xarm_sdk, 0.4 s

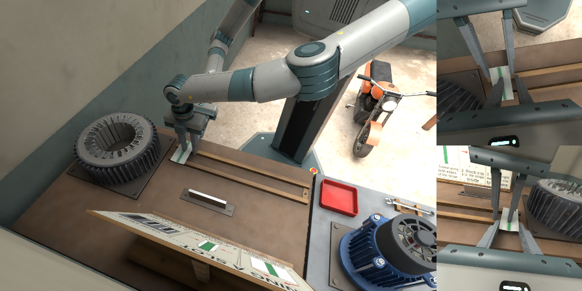R 587 -186 22, 84 35 -42, 39 -92 0, 53. L 609 -153 29, -2 4 -100, -39 92 4, 31. Base. Camera 919 258 670, -48 -42 -77, -68 73 2
right.set_servo_cartesian([586.7, -186.2, 22.3, 179.9, -65.3, 22.9])
right.set_gripper_position(353)
left.set_servo_cartesian([609.2, -152.6, 29.2, 177.8, 0.0, -157.3])
left.set_gripper_position(209)
base.move(0.0, 0.0, 0.0)

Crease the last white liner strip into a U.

right.set_servo_cartesian([586.6, -186.7, 36.1, 179.9, -65.2, 22.9])
right.set_gripper_position(300)
left.set_servo_cartesian([608.5, -151.8, 25.4, 177.4, -0.1, -157.3])
left.set_gripper_position(210)
